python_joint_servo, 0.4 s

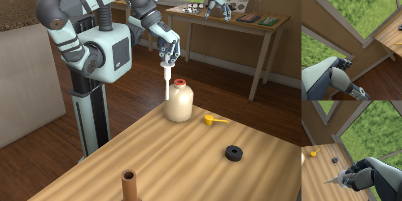R joints 166 39 52 97 75 -28 -39, 466 -256 348, 1 0 -100, 100 1 1, 9, tips 13 25 104, 20 47 105, 5 48 106, -8 36 47. L joints 164 29 45 85 68 -34 -41, 506 244 367, 0 0 -100, -100 0 0, 81, tips 13 10 103, 18 -89 104, 3 -89 105, -11 -90 102. Torso joints 680. Base. Camera 718 -918 641, -36 76 -54, 90 43 0
right.servo_j([2.905, 0.688, 0.901, 1.696, 1.308, -0.480, -0.684])
right.gripper.move(0.009)
right.move_thumb(0.013, 0.025, 0.104)
right.move_index(0.020, 0.047, 0.105)
right.move_middle(0.005, 0.048, 0.106)
right.move_ring(-0.008, 0.036, 0.047)
left.servo_j([2.860, 0.514, 0.780, 1.477, 1.187, -0.587, -0.716])
left.gripper.move(0.081)
left.move_thumb(0.013, 0.010, 0.103)
left.move_index(0.018, -0.089, 0.104)
left.move_middle(0.003, -0.089, 0.105)
left.move_ring(-0.011, -0.090, 0.102)
torso.move(0.680)
base.move(0.000, 0.000, 0.000)

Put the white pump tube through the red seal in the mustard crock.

right.servo_j([2.803, 0.497, 1.113, 1.734, 1.243, -0.508, -0.470])
right.gripper.move(0.000)
right.move_thumb(0.014, 0.038, 0.101)
right.move_index(0.018, 0.040, 0.103)
right.move_middle(0.004, 0.041, 0.102)
left.servo_j([2.859, 0.515, 0.780, 1.479, 1.186, -0.585, -0.715])
